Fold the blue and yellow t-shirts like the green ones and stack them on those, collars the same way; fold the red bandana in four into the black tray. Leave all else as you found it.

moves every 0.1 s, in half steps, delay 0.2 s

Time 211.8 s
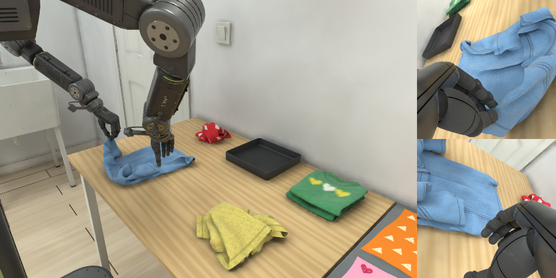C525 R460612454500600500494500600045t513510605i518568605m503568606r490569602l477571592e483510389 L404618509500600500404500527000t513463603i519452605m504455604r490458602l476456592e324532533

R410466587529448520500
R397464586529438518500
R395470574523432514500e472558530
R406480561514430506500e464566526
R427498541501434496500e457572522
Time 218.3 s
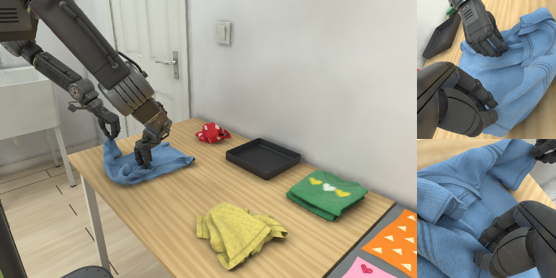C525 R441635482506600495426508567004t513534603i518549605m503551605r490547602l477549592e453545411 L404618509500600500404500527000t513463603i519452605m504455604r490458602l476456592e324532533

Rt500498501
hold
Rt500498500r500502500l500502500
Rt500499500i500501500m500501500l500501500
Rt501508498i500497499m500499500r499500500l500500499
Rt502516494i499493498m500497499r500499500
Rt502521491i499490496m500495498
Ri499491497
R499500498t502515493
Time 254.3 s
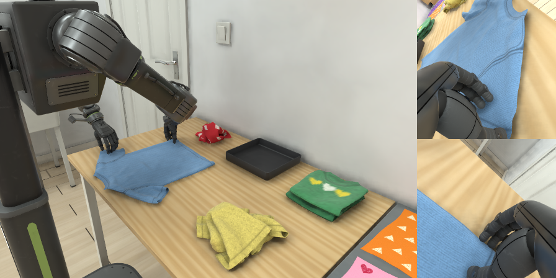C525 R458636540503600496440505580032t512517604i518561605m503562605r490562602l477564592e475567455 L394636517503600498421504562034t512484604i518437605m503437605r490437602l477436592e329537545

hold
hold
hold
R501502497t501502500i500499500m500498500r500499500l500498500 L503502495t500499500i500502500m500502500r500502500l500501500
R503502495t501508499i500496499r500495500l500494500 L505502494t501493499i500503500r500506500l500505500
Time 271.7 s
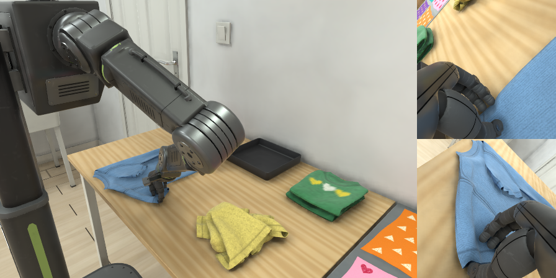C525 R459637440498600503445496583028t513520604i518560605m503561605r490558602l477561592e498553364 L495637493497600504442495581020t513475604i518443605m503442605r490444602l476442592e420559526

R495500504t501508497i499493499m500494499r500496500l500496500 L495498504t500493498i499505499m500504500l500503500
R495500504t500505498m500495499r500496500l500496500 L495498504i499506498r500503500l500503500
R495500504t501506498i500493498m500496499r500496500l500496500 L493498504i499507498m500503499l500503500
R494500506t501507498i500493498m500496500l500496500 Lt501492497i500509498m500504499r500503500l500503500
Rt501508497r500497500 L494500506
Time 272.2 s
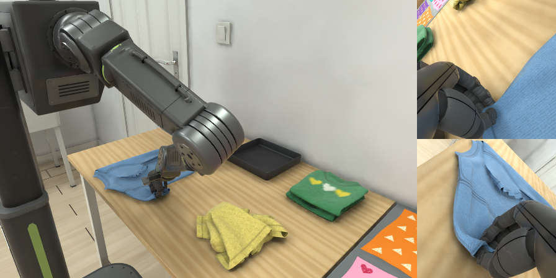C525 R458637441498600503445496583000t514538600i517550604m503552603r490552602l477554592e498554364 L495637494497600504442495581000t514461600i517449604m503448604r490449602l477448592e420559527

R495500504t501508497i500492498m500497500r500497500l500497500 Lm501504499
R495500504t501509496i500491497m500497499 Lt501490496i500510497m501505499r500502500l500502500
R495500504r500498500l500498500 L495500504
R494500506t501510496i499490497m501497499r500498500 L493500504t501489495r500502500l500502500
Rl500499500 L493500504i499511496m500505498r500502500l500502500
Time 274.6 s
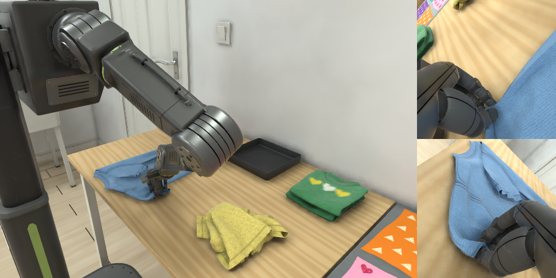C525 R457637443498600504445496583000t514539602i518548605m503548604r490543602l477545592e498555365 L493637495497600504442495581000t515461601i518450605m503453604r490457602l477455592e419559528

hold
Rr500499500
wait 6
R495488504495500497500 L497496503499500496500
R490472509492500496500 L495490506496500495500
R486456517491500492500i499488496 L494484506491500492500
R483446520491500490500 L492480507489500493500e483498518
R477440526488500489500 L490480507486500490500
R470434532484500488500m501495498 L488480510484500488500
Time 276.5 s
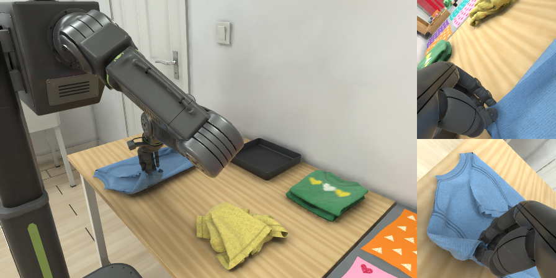C525 R451622450508599490445513583000t514539602i518548605m504547604r490543602l477545592e499561373 L492632497507599491442511581000t515461601i518449605m503454604r490457602l477455592e411561534

R443468559481496485500e508528667 L484492515478496482500
R443482559481496485500e514498682 L484496515478496484500
R443494559481496487500e514472686 L486498515481498487500
R446504556481496487500e503458679 L486502515482498489500
R450514553484498488500e488460659 L486504515484498488500
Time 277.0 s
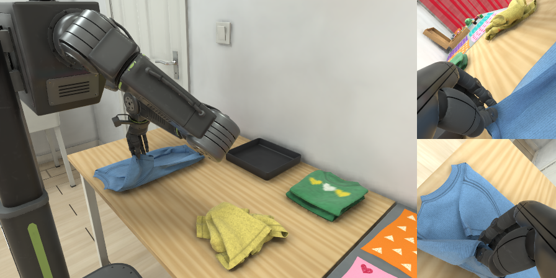C525 R441613462518595476446530579000t514539602i519548605m503547604r490543602l477544592e500569401 L490630500519595475443531576000t515461601i518449605m503454604r490457602l477455592e403566535

R453522550486498490500e476468633 L485504513487498491500
R454528548e470474608 L485504513491498492500
R457534543494500495500e467478590 L486506510494498494500
R460540540497500497500e465480578 L488506510
R464542534497500497500e468484566 L490508507497500497500
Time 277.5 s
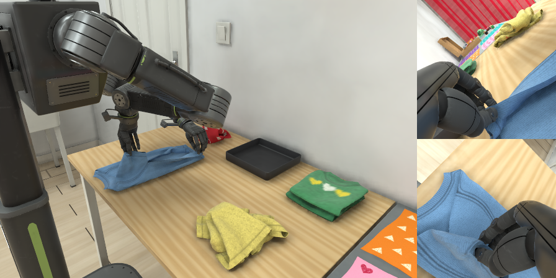C525 R431617472525591467447542574000t514539602i519548605m503547604r490543602l477544592e499563432 L487630503525591467445542572000t515461601i518449605m503454604r490457602l477455592e398570534

R470544530e469496549 L492508507
R475544527e470508532 L494508506
R478542524 L495508504
R484530515 L496506501
hold
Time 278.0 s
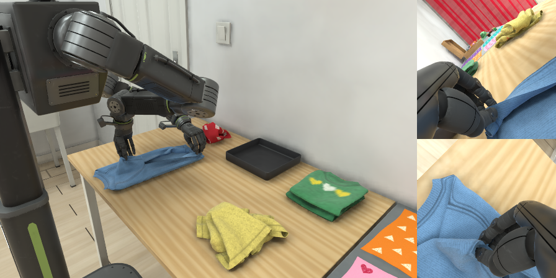C525 R425626479527590465448544573000t514539602i519548605m503547604r490543602l477544592e492561445 L486632505527590465445544571000t515461601i518449605m503454604r490457602l477455592e397572533

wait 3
R499500498
hold
hold
R501500496 L499498496
hold
hold
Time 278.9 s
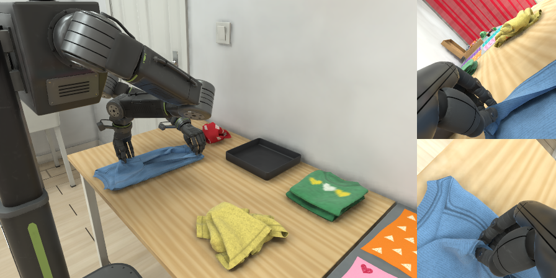C525 R424629481527590465448544573000t514539602i519548605m503547604r490543602l477544592e490563446 L485633505527590465445544571000t515461601i518449605m503454604r490457602l477455592e397572533

R499500498
hold
hold
Rt501514494
hold
hold
Ri498488495m500495498r500499500
Rt501514493i498487495m500494498
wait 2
Rl500499500
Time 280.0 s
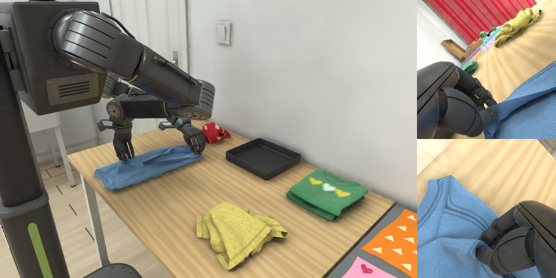C525 R424629481527590465448544573000t513539602i517548606m503547605r490542602l477544592e490563446 L485633505527590465445544571000t515461601i518449605m503454604r490457602l477455592e397572533

hold
Rt502515493
hold
hold
Rr500499500
hold
Ri500486494
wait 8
R499498498506500505500i497487495 L501498497506500505500
R501498497511500507500t500509496i498490496m501496498r500502500l499502500 L501498496511500509500t500493497i499510496m501502499r500498500l500498500
R501498496514500510500t499497500i498498498m501501499r500507500l500504500 L501496496514500512500t499504501i500504498m500498500r500495500l500495500
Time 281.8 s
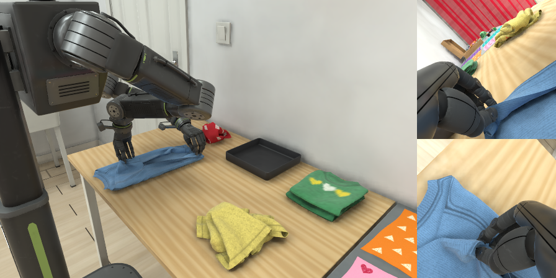C525 R424629481527590465448544573000t514540602i519548606m503546605r490541602l477543592e490563446 L485633505527590465445544571000t515461601i518449605m503454604r490457602l477455592e397572533

R501498496516500512500t499491502i500500499m501502500r500507500l500506500 L503494495517500514500t498511503i500500499m500495501r500492500l500492500
R501500496517500514500t499484502i499506499m500508500r500508500l500512500 L501496496517500516500t498516503i500497500m500492501r500492500l500494500
R501498496517500514500t500488502i500504500m500505500l500505500 L501496497519500515500i500497501m500495501l500495500
R503500495517500514500t500489501i500508500m500508500r500509500l500506500 L501496496519500515500t499510501i500493501m500493501r500493500l501493500
R501498496516500512500t500497500i500503500m500502500r500505500l500504500 L501496496519500513500t500503500i500497500m500498500r500497500l500496500e524466516
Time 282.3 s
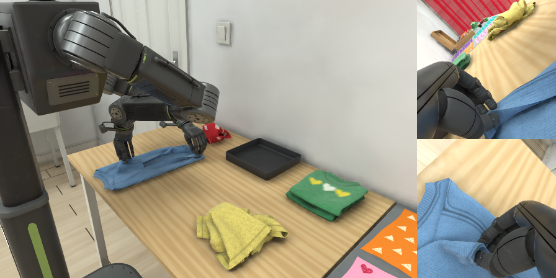C525 R424629481521594473446534577004t512532604i518549605m504549605r490548602l477549592e493564441 L486633505520594474443533575007t513469604i518450605m503449605r490450602l477448592e398569535

R501498496516500512500t500494500i500507500m500507500r500508500l500508500 L501494496517500514500t500505500i500494500m500494500r500493500l500493500
R501498496517500514500l500507500 L501496496519500513500
R498500501519500515500m500504500 L497496499522500516500r500496500
R495504504522500516500r500502500 L496498501525500520500
R492506509524500518500 L495498506528500523500
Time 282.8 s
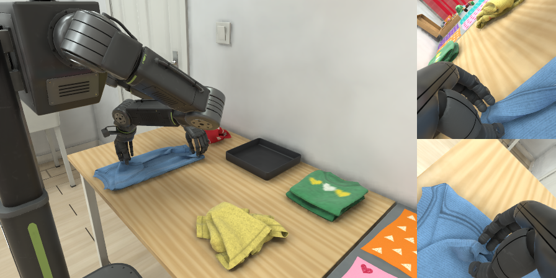C525 R424629481513598484443521580025t512521604i518558605m503558605r490558602l477560592e496565434 L486632505511598486440518578025t512479604i518442605m503442605r490441602l477440592e402563538

R488506510525500520500 L494498506528500523500
R486504515520500517500 L490496509525500520500
R483502520514500512500 L486496515519500513500
R482500522511500509500 L484496517513500509500
R478500524511500507500 L483498520509500508500
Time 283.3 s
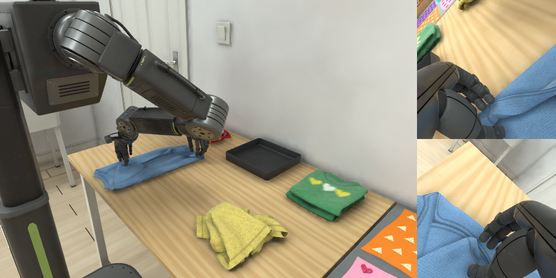C525 R422630483501600499442502581028t512519604i518560605m503560605r490560602l477561592e497568426 L484633506497600503439496579028t512481604i518441605m503440605r490440602l477439592e409555539

R479500525508500506500 L483498520509500508500
R480500525508500506500e488506514 L483498518509500508500
R479500525508500506500 L484498517508500506500
R480500523508500506500 L484498517508500506500
R480500523508500506500 L483498518508500506500e502482508
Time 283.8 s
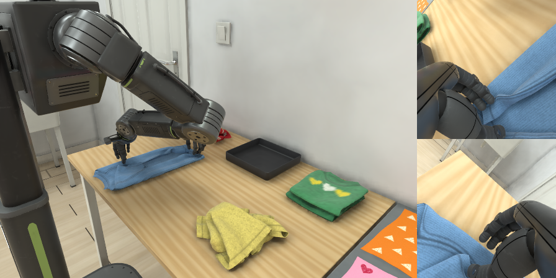C525 R419630488496600505442494581028t512519604i518560605m503560605r490560602l477561592e495571426 L482632510492599510440487579028t512481604i518441605m503440605r490440602l477439592e409552541

R480498523508500506500 L484498517508500506500e502484506
R486500517 L487498512
R490500509505500503500
hold
hold
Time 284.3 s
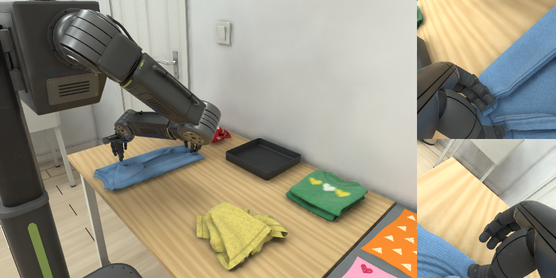C525 R415630493492599510442487581028t512519604i518560605m503560605r490560602l477561592e492572428 L478632514488598516440480578028t512481604i518441605m503440605r490440602l477439592e409549543

hold
hold
R499494498 L499496498
R499482498e503482501 L499484498e504486499
R499464498e503464501 L499464498e504468499
R499446498e503448501 L499446498e502450499
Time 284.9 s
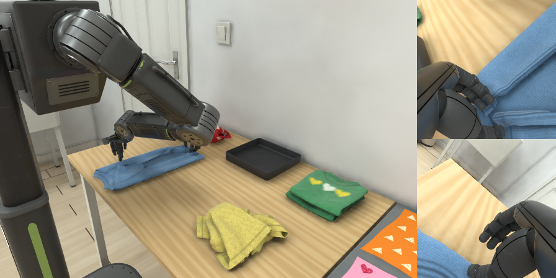C525 R414630494492599511442486580028t512519604i518560605m503560605r490560602l477561592e491573428 L478632515488598516440480578028t512481604i518441605m503440605r490440602l477439592e409549543

R499434498e505438503 L497432499e501440502
R499432498e505438503 L497432499e501438502
R499438498e503440501 L497436499e500442500
R499440498e501440502 L499440498e501444497
R499446498e500442500 L499444498e503446497
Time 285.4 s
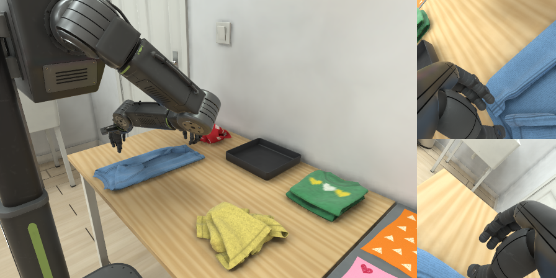C525 R414620494492599511442486581028t512519604i518560605m503560605r490560602l477561592e492564429 L478622515488598516440480578028t512481604i518441605m503440605r490440602l477439592e409540543

R497456499e497446499 L499456498e504452492
hold
R497486499
hold
L497496499
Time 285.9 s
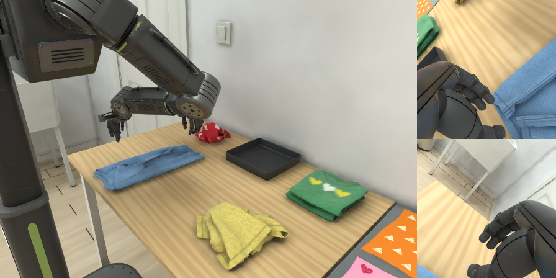C525 R414610494492599511442486580028t512519604i518560605m503560605r490560602l477561592e492554428 L478613515488598516440480577028t512481604i518441605m503440605r490440602l477439592e409529543

hold
hold
hold
R516500472500514500500t500499500m500501500r500501500l500501500 L469496509497494499500t500501500i500499500m500499500r500499500l500499500
R532500446498526501500i500501500m500502500l500502500 L439494521494486495500t500502500i500498500l500498500
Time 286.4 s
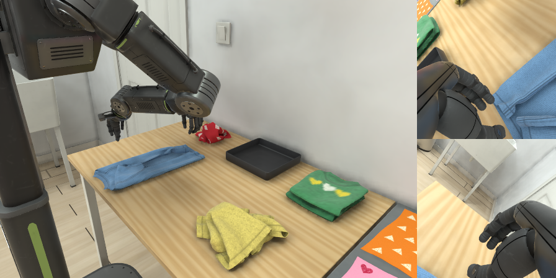C525 R414610494492599511442486580028t512519604i518560605m503560605r490560602l477561592e491553428 L478612515488598516440480578028t512481604i518441605m503440605r490440602l477439592e409529543

R546502425497536499500r500501500 L415494530494480494500
R549502416497540499500t500498500i500502500r500502500l500502500 L403494532493478492500i500498500m500498500r500499500l500498500
R551502413497542497500e505514381 L401494533491476490500m500499500r500499500
R549504416497542497500t500498500m500501500 L401494531491476490500t500501500i500499500m500498500r500498500l500498500
R547504421497542497500r500501500l500501500 L403496524489476493500e393484527
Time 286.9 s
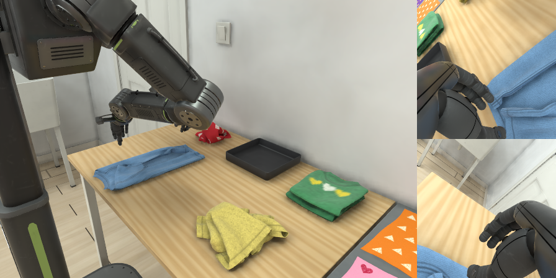C525 R420610484493599511456487589031t512518604i518561605m503561605r490561602l477563592e492557414 L468612519489599513433483573031t512483604i518439605m503439605r490439602l477437592e397527549

R540504427497542499500t500499500i500501500m500502500r500501500l500501500 L404498513491476492500t501502500i500499500
R530506434497540499500 L405500498494472494500r500499500
R518510442497538499500t500498500i500502500r500501500l500501500 L408502480494468494500i500498500m500499500r500499500l500499500
R507512450497538499500r500501500l500501500 L410504465496464495500t500501500i500499500
R499514456499536498500m500501500r500501500l500502500 L414506451496462495500t500501500i500499500m500499500r500499500
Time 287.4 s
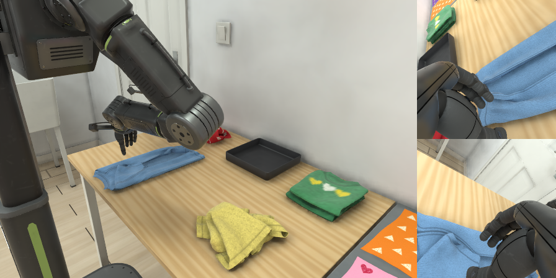C525 R429611469497599511482489598034t512516604i518563605m503563605r490563602l477565592e491558393 L449611523494600506421492561034t513484604i518437606m503437605r490437602l477435592e376525555

R494514462499536498500r500501500 L416506444496462495500m500499500r500499500
R491516465499536498500t501499500i500501500m500501500r500501500 L417506440496462495500t500502500i500499500m500499500r500498500l500499499
R490516468497536499500r500501500e458518473 L418506439498462494500m500499500r500499500
R488516468498536501500t500498500m500501500r500502500l500501500e457518478 L418508439499462496500i500498500m500499500r500499500l500498500
R487516471500536500500t500499500 L422512436498462494500i500499500m500499500r500499500
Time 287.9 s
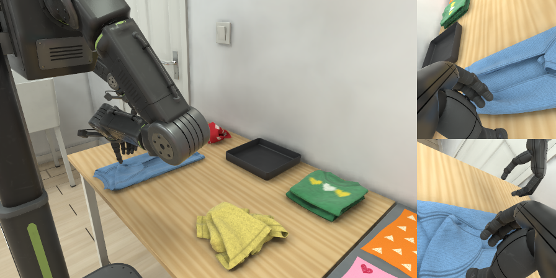C525 R429613462500600510504490599037t512515604i518564605m503564605r490564602l477567592e483561382 L433612516496600502409496542036t513485604i518436606m503436605r490436602l477434592e355530551

R487518473500536500500r500501500e447518472 L425514433498460494500
R487522477499530498500e445518471 L429518426500460492500
R485524479499524498500e446516473 L433522420501460491500
R483526484500520500500e447514479 L439528416501460489500
R484528488500518500500e450514482 L444530415501460489500
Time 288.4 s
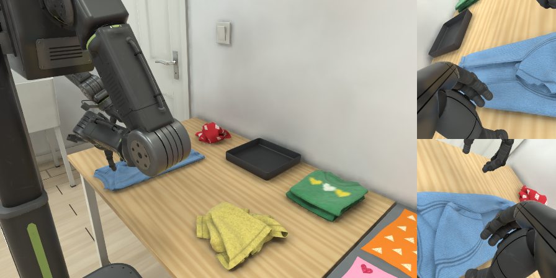C525 R427617456502600509530491595039t513513604i518565605m503565605r490566602l477567592e474565378 L416615502499600500401499514039t513487604i518435606m503435605r490434602l476432592e338536542

R485530492500518500500e450512486 L451534417501460489500
R486532494500516500500e452512488 L457536421501460489500
R488534495500512500500 L464538432501472491500
R491536497 L472540442
R493536498 L479542454501494497500e499530463
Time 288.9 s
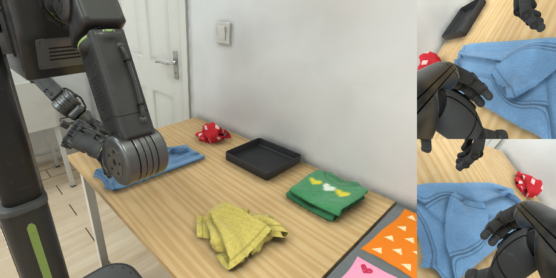C525 R424622454503600508541491591039t513513604i518565605m503565605r490566602l477567592e464567374 L406621488505600501401505490039t513487604i518435606m503435605r490434602l476432592e329545528

R496536499 L485542465
R496526499 L491532478
hold
hold
hold
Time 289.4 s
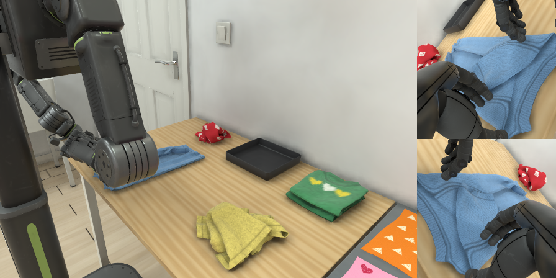C525 R422630453504600508545491589039t513513604i518565605m503565605r490566602l477567592e460569375 L401630478508600502402509480039t513487604i518435606m503435605r490434602l476432592e327551519

hold
hold
hold
R502500499
L503500501
R503500501
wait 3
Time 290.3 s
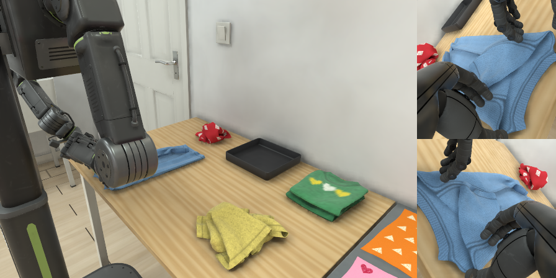C525 R422631453503600508545491589039t513513604i518565605m503565605r490566602l477567592e460569375 L401631477508600502402508481039t513487604i518435606m503435605r490434602l476432592e328552519

hold
R500508500 L502508499
R500514500 L502514499
R500520500 L502520499
R500522500 L502522499
R500524500 L503524501
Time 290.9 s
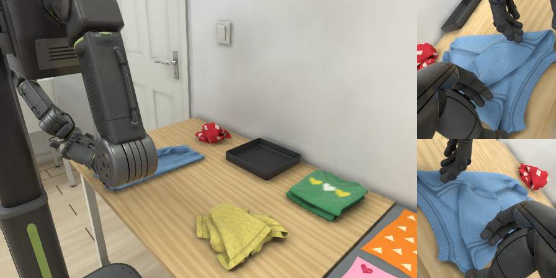C525 R422631454503600508545491589039t513513604i518565605m503565605r490566602l477567592e460569375 L401631478508600502402508481039t513487604i518435606m503435605r490434602l476432592e328552519

R500524500t500502500i500499500m500498500r500498500l500499500 L503524501t500499500i500501500r500503500l500502500
R501516502t500506500i500498500m500499500r500494500l500494500 L504516501t500494500i500504500m500502500r500507500l500507500
R503510503t500502500m500498500r500498500l500499500 L504510501t500498500i500503500r500502500l500501500
Rt500503500i500499500r500495500l500495500 L504504501t500497500r500505500l500504500
R503502503t501510498i500495500m500496500r500496500l500496500 L504502501t501489498i500506499m500504499r500504500l500504500
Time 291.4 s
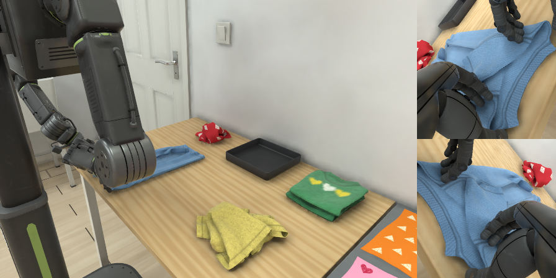C525 R422636454504600508545491589037t513515604i518564605m503564605r490564602l477566592e459570376 L402636478508600502402509481037t513485604i518436606m503435605r490436602l476434592e329554517

R503500503t501519496i500491499m500495499 L506500500t501480495i499511498m500506499
R504500505t502521494i500489498m500494499r500497500l500497500 L506500500t502478494i499512497m500507498r500504500l501504500
Rt501517495i500490498m500493499r500496500l500496500 L506500500t501484495i500510498m500507499r500504500l501504500
R504500505i500492498m500493499r500495500l500495500 Lt501491497i500507498m500506499r500505500l500505500
Ri500494499m500494499r500495500l501495500 L504500501t500495499i500505499m500505500r500505500l500505500
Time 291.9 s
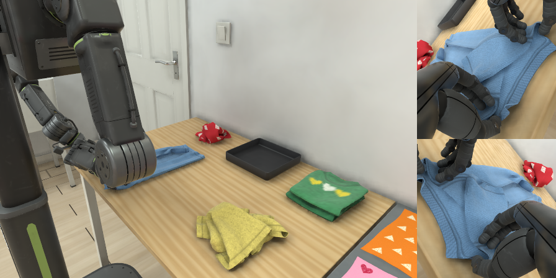C525 R423636455503600508545491589013t514532601i518556604m503559604r490558602l476560592e459570377 L403636478508600502402509481011t514467601i517447604m503441604r490442602l477440592e330555517

R504502505t500504499i500494499m500495499r500495500l501496500 L504502501t500495499i500506499m500505500r500504500l500505500
Rt500505498i499493498r500496500l500496500 L506502500t500494498i500507498m501505499r500504500
R504502505t500506498m500496499r500497500 Lt500493497m501505499l500503500
Rt500507498i499493498r500497500l500497500 L506500500t500492497i499508498m500505499r500504500l500503500
R504500505m500496500
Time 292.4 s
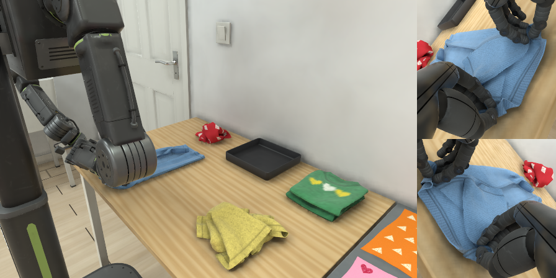C525 R423637456503600508545491589000t515539600i518550604m503552604r490552602l477553592e459570377 L404637478508600502402509481000t515462600i518451604m503448604r490449602l477447592e330555517

Rt500507497i500492497r500498500l500498500 L506500500t500491496l500502500
R502500506t500508496i500491497m500495499r500498500l500498500 L506502500t501490496i500509497m500504499r500503500l500503500
R502502506i500490497r500498500 L506502500i500509497
L504502501
R503502503t501509496l500499500 Lt500493497i500509497m501503499r500501500l500502499
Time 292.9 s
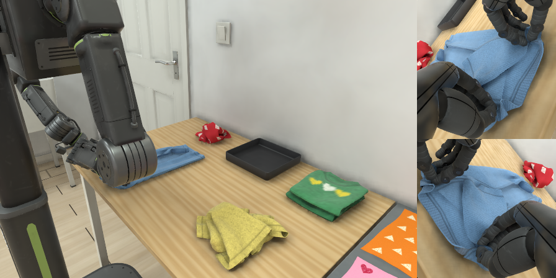C525 R424637456504600508545491589000t514539600i517551604m503551604r490549602l477550592e459570378 L404637478508600502402509481000t514459600i517453604m503451604r490452602l477451592e331556517

Rm501495498r500499500 L503500501r500501500
Rt501510496i500490497
Rl500499500 Lt501492496m500504499r500501500
Rr500499500
Rt500511495i500490496m500495498l500499500 Lr500501500
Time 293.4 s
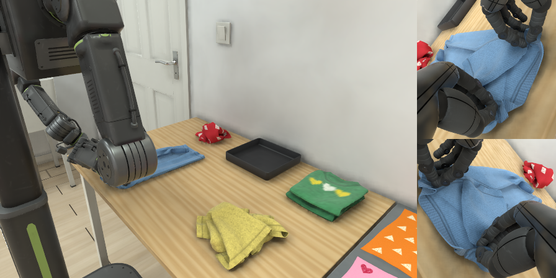C525 R424637457504600508545491589000t515539601i517550605m504550604r490546602l477548592e459570378 L405637478508600502402509481000t515458600i518453605m504453604r490455602l477454591e331556517

Rr500499500 Li499510496l500501500
Rm500494498
R500500500 Lt500491496
R502492499 L503492501
R504482501i499489496l500499500 L506482505r500501500
R508472504e515496500 L509472508
R513464507t500512495r500499500 L512464511m500504498
R518458509498500501500 L515458516499500503500
R523452514496500501500 L521452521499500504500t501491496
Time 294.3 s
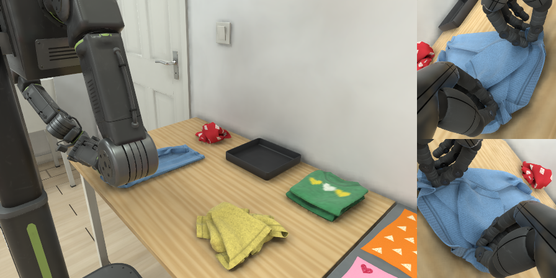C525 R425635457504600508545491589000t515538601i518550605m503549605r490546603l476547592e460570378 L406635479508600502402508481000t514458600i518453605m503453604r489456602l477455591e331555518

R528446516 L527446527499500504500
R531446518494500502500 L530446528499500504500i499510496e515484535
R524460511e512494498 L524458522499500504500r500501500
R515476508e503496497
Rm501493498e499498496
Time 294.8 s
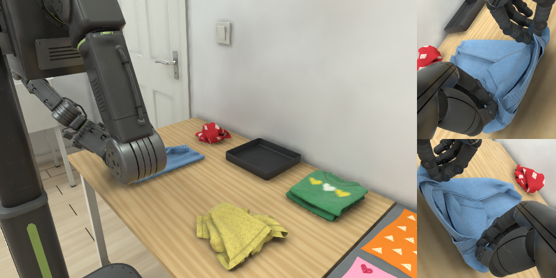C525 R428626460503600506545493589000t515539601i517550605m503550605r490545603l476546592e464569378 L409626483506600502402507480000t514458600i518453605m503453604r489457602l477455591e332552523

hold
Rr500499500l500499500
Rt500513495i500488496m500493497
Rt500513494
R503498501i500487495 L503498503
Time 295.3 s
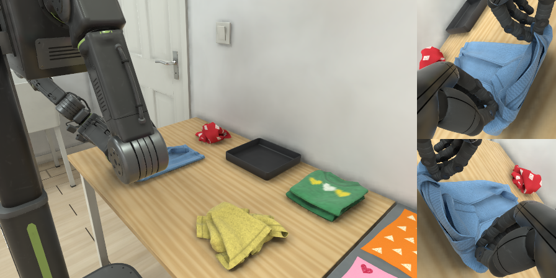C525 R431622461502600505545495589000t515539601i517550605m504549606r490544603l476546592e465568377 L412622485505600501402505480000t514458600i519453605m503453604r489458602l477455591e333551525

R519486513498500501500t500513494r500499500l500499500 L519486515501500502500
R537472526496500501500 L539472530499500503500
R554464538495500504500 L555462542499500504500
R562460546495500504500 L563460549498500507500
R570462550495500504500m500493497 L569462554498500507500
R573464553493500504500e549492543 L573464555499500509500i498511496
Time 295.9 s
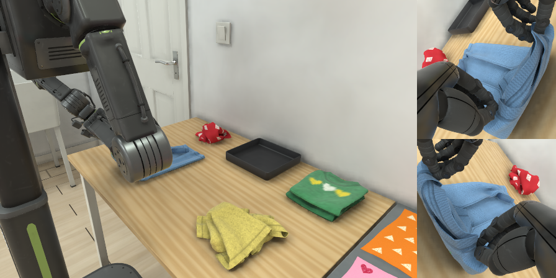C525 R435619464502600503545497589000t516539602i519550606m503549606r490543603l476545592e467568379 L416619488504600501402504480000t514457600i519453605m503453604r489458602l477455591e336551527

R575472554492500502500e551490549 L576470556499500509500
R576478556492500502500t500514493i498487495 L576476556499500509500l500501500
R573484555491500505500 L575484554497500509500t501491495m501505498
R569492554489500505500 L570492551497500511500e568498529
R563496549489500505500i499486495 L567498548497500511500
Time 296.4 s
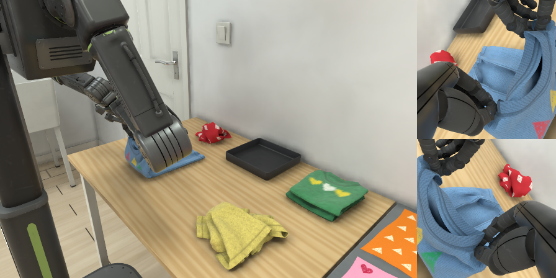C525 R450613474499600498545502589000t516539602i518550606m503547605r490543602l476544592e476567387 L430613499498600500402498480000t514458600i517453605m503453604r489458602l477455591e346551534

R561502548489500505500 L562502546497500511500
R560506544489500505500 L560506544497500511500
R559508542489500505500t500514493m501494497r500499500l501499500 L559508542497500511500
R557512543489500505500 L559512540497500511500
R555516542489500505500 L556516539499500511500
